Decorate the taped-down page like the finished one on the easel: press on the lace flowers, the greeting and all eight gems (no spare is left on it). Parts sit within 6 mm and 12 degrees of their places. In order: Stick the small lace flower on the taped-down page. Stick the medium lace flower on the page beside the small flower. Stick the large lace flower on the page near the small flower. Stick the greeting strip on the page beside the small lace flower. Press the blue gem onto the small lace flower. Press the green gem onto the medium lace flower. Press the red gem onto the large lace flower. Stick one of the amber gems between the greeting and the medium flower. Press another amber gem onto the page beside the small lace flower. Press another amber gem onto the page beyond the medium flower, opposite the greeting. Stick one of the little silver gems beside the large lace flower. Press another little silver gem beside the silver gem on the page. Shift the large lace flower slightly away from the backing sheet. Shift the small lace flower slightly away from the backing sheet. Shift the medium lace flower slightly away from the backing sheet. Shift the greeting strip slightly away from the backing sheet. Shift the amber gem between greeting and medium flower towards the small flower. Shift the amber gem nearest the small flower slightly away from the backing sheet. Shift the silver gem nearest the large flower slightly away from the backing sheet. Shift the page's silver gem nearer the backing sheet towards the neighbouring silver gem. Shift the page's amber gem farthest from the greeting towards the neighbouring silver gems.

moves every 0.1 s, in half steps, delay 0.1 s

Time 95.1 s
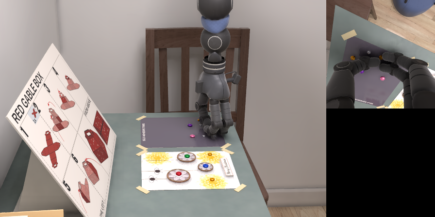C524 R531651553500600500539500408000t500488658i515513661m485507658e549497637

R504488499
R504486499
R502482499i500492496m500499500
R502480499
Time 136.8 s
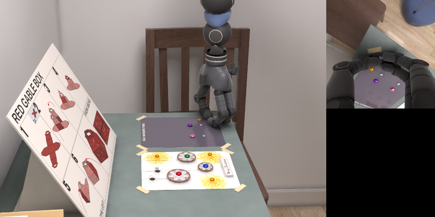C524 R534651569500600500554500416005t500486658i515513660m485513660e557481636

Rt500503500i500495500
Rt500504500i500499500m500496500
Rt500499500m500501500
Rt500501498i500497498m500499499
Rt500503497i500496497m500498498
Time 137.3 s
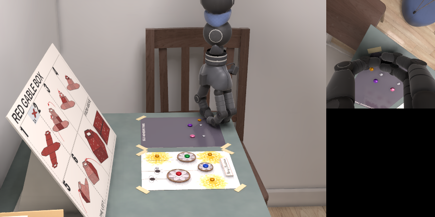C524 R534651569500600500554500416000t500488659i515511661m485508660e557481636

Ri500496498
Rm500498499
Rt500502499i500497499m500500501
Rm500501501
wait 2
R502496499
hold
R502494499
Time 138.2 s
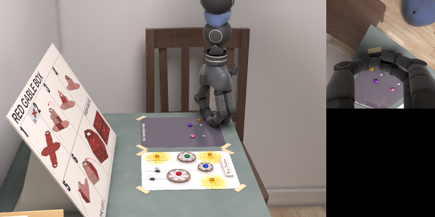C524 R534651569500600500554500416000t500488658i515511660m485507659e557481636

R502492499
R502492499
R502490501t500501500
R502488501t500501500i500498499m500499500
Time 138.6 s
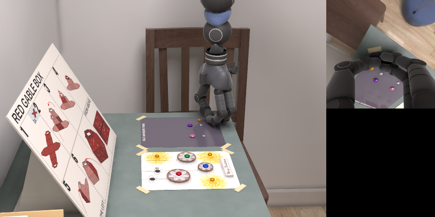C524 R534650569500600500554500416000t500489657i515509659m485507659e557481636

R504484499t500502500i500498500
R504480499t500502499i500498499m500498499
R502482499t500502499i500497499m500498499
R502488499t500503499m500497499
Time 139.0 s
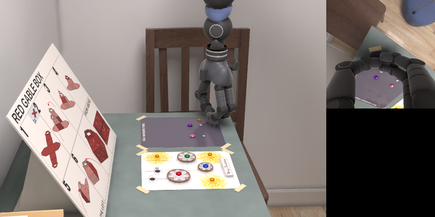C524 R534647570500600500554500416000t500491657i515507659m485506659e559478636

hold
Ri500498499
Rt500499501i500500501m500500501
Rt500498501i500501501m500501501
Rt500495501i500506501m500506501
Rt500491501i500510501m500510501
